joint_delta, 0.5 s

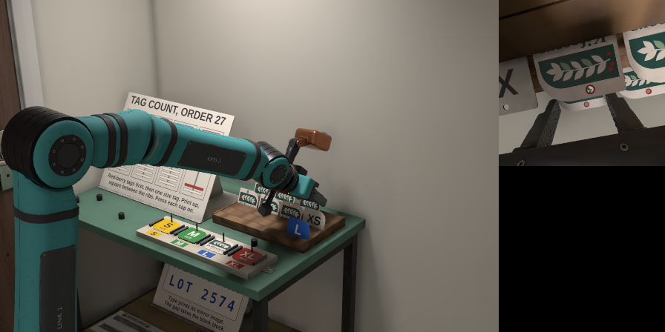R joints -5 2 112 14 15 -17, 817 79 55, 76 13 -63, -17 99 0, 60. Camera -355 -1072 786, 60 71 -37, 76 -65 -2

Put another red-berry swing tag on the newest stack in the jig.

R499501477481521520497
